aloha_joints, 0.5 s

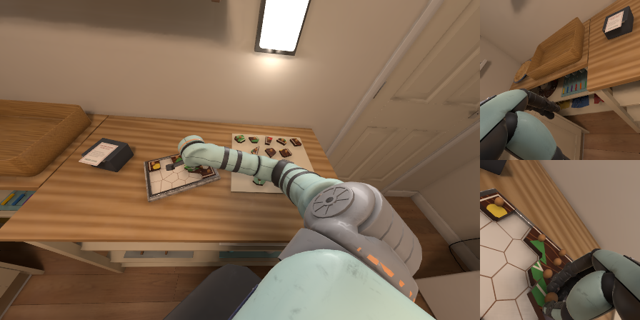R joints 39 41 -33 107 56 -115 106, 531 -229 68, 0 0 -100, 91 -42 0, 8, tips 12 28 104, 20 48 105, 5 47 105. L joints -51 93 72 125 111 -77 52, 375 417 302, 0 0 -100, -100 0 0, 81, tips 13 10 103, 18 -89 104, 3 -90 105. Torso joints 234. Base. Head -42 42. Camera 125 -55 578, 46 -50 -73, -67 -74 9
[-0.888, 1.621, 1.262, 2.179, 1.934, -1.336, 0.901, 1.00, 0.013, 0.010, 0.103, 0.018, -0.089, 0.104, 0.003, -0.090, 0.105, 0.689, 0.712, -0.576, 1.875, 0.976, -2.005, 1.855, 0.09, 0.012, 0.028, 0.104, 0.020, 0.048, 0.105, 0.005, 0.047, 0.105, 0.234, 0.000, 0.000, 0.000, -0.737, 0.727]

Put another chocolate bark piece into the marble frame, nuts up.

[-0.888, 1.622, 1.262, 2.178, 1.934, -1.335, 0.901, 1.00, 0.013, 0.010, 0.103, 0.018, -0.089, 0.104, 0.003, -0.090, 0.105, 0.684, 0.677, -0.576, 1.848, 0.957, -2.060, 1.935, 0.00, 0.011, 0.034, 0.103, 0.020, 0.046, 0.104, 0.005, 0.042, 0.103, 0.234, 0.000, 0.000, 0.000, -0.736, 0.727]
